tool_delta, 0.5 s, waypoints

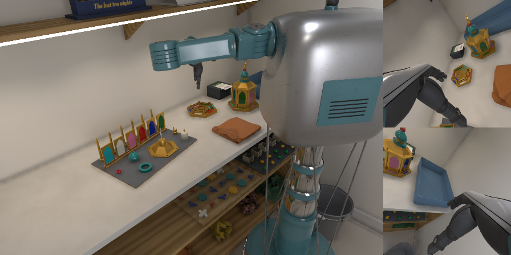R 662 500 1333, 0 100 0, -8 0 100, 96, tips 15 -12 123, 21 106 124, 4 106 125. L 4 462 1241, -3 100 0, 1 0 -100, 96, tips 15 12 123, 21 -106 124, 4 -106 125. Base. Camera 733, -3 50 87, 100 6 0

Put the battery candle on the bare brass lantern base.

R500500533 L500504533500503498500 B500500500
